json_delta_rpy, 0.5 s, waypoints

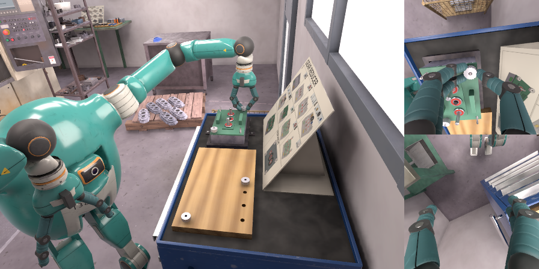R 367 -150 1073, 0 0 -100, 0 100 0, 126, tips 0 -75 146, 12 74 147, -12 74 147. L 353 593 1040, 0 0 -100, 96 27 0, 15, tips 0 16 145, 12 -15 146, -12 -16 146. Base. Camera 842 -281 1534, -54 66 -52, 80 59 -8

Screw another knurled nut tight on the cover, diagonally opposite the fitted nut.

{"right": {"position": {"x": 0.1, "y": 0.2, "z": 0.2}}, "left": {"position": {"x": -0.2, "y": -1.2, "z": 0.1}, "rotation": {"roll": 0.0, "pitch": 0.0, "yaw": -59.6}, "grip": 0.00, "thumb": {"thumb_x": 0.0, "thumb_y": -14.8, "thumb_z": -6.0}, "index": {"index_x": 0.0, "index_y": 12.4, "index_z": -4.9}, "middle": {"middle_x": 0.0, "middle_y": 11.7, "middle_z": -4.5}}}
